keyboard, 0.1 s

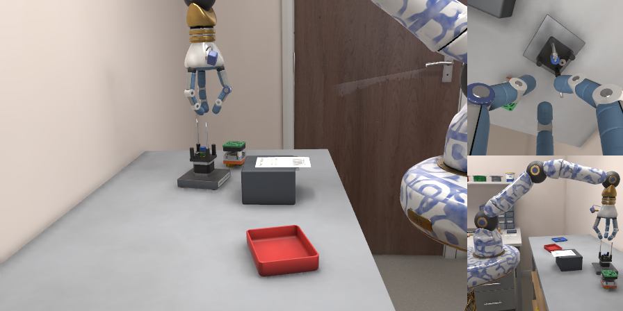R -68 140 956, 1 100 -1, -97 1 25, 26, tips 0 -20 147, 17 10 146, -21 12 146. Base. Camera 322, -1 26 97, 100 4 0

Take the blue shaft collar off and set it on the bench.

> a1 f1 s3 e1 x1
